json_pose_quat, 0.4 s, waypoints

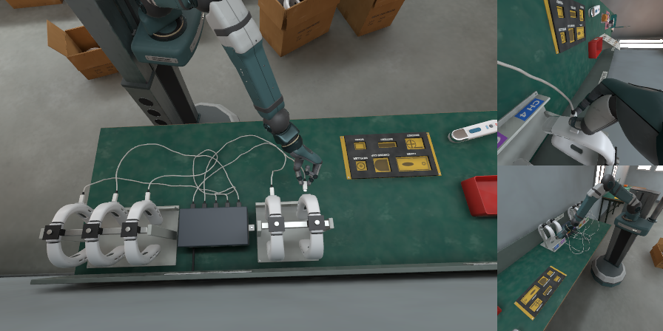R 595 -432 180, 6 -72 -69, 99 15 -6, 2, tips 16 34 124, 16 57 126, 6 45 62. Base. Camera 472 -680 989, -8 32 -94, 99 16 -3
{"arm": {"position": [0.595, -0.432, 0.180], "rotation": [0.278, 0.592, 0.704, -0.277], "gripper": 0.002, "thumb": [0.016, 0.034, 0.124], "index": [0.016, 0.057, 0.126], "middle": [0.006, 0.045, 0.062]}, "base": [0.000, 0.000, 0.000]}

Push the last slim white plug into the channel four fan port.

{"arm": {"position": [0.596, -0.435, 0.180], "rotation": [0.292, 0.591, 0.698, -0.280], "gripper": 0.000, "thumb": [0.017, 0.042, 0.121], "index": [0.017, 0.048, 0.123]}}
